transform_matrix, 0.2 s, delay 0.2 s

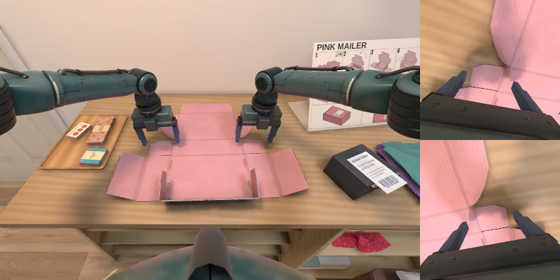R 585 -147 34, -1 5 -100, 3 -100 -5, 100. L 576 163 35, -2 -7 -100, 4 -100 7, 99. Base. Head 0 45. Camera 111 0 497, 71 0 -70, 0 -100 0
right matrix: 1.000 0.028 -0.012 0.585 0.028 -0.998 0.048 -0.147 -0.011 -0.048 -0.999 0.034; gripper: 0.100
left matrix: 0.999 0.040 -0.015 0.576 0.039 -0.997 -0.066 0.163 -0.018 0.065 -0.998 0.035; gripper: 0.099
base: 0.000 0.000 0.000
head: 0.001 0.781

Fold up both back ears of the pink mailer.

right matrix: 1.000 0.028 -0.005 0.586 0.028 -0.998 0.048 -0.147 -0.004 -0.049 -0.999 0.032
left matrix: 0.999 0.039 -0.009 0.576 0.038 -0.997 -0.066 0.163 -0.012 0.066 -0.998 0.032
